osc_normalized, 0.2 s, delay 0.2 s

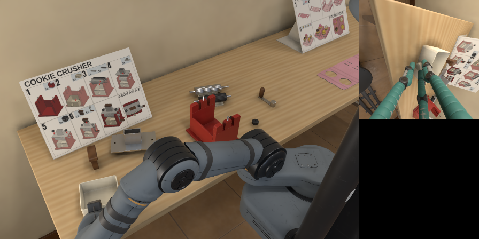R 361 515 36, 66 -20 -72, 59 73 34, 24. Base. Camera -187 591 872, 62 -40 -67, -55 -83 -1

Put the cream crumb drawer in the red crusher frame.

[0.000, 0.002, 0.066, 0.000, 0.000, 0.000, 0.80, 0.000, 0.000, 0.000]
